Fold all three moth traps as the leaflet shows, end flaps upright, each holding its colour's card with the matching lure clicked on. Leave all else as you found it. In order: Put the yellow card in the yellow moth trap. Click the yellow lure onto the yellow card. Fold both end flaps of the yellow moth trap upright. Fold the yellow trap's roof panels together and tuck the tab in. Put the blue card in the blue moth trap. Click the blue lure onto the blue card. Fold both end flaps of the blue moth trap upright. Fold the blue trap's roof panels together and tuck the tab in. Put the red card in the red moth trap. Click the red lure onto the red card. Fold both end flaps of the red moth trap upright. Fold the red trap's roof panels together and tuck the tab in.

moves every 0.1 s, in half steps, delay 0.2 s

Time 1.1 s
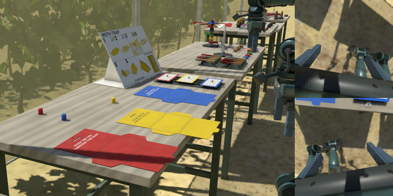C517 R624571661500600500509500600110e689515698 L602595485500600500509500600110e662551443

hold
Re502492496
Re506482490
Re507474484
R505502504e512480488 L498502504500500500460
R516506511e521502504 L489504513500500500460
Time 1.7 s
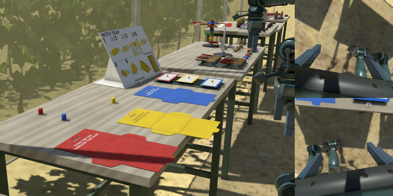C517 R624571661500600500508500600110e690512696 L602595485500600500509500600110e662551443

R535514523 L479508527500500500460
R557526538 L466512544500500500460
R569532545 L459516552500500500461
R560528539e555598537 L463514548
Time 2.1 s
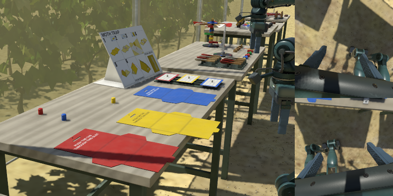C517 R631574666499600500509500600110e698518700 L597597491500600500509500600074e656550445

R548522530e549560515 L469512537
R543520526e555518498 L473512532
R548520530e567490483 L472512535
R564528541 L460514550
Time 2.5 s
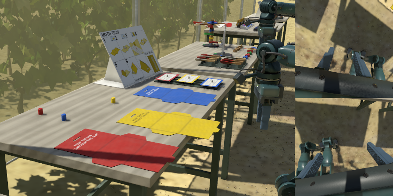C517 R642579673499600500508500600110e710532704 L590600500501600500509500600044e646550451

R571538549499502498460 L451520562
R541554541499502498460 L445522568
R496566525500500500460 L443522569
R448562503502500499460 L441522572e438502565
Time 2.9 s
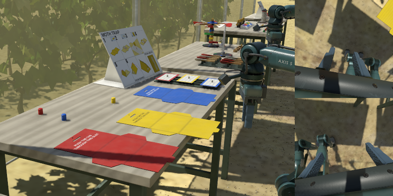C517 R654587681499600500509500600095e727527697 L581603512501600499509500600044e633551460

R418550484501500497460 L442522571e446500565
R405544473501500497460 L442522571501500502500
R403544469500500500461 L442524571
R403544469500500500500 L444522570
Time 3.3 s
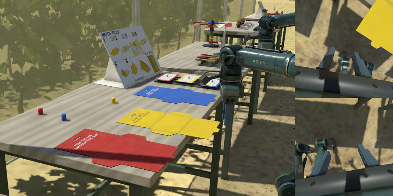C517 R638599679500600500508500600059e708541707 L568608527500600499509501600044e621551475

R403544469e378650486 L446522569
R404542468500498500500e390608472 L448520566
R411536471e407560469 L453520558
R431528478e432530475 L464514545
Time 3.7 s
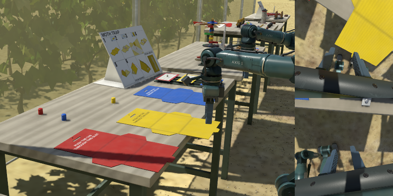C517 R617608674500600500509500600029e683571706 L556613542500600500509500600044e612554493

R455518487e459508485 L475508529
R480508493 L489504513
hold
L499500498
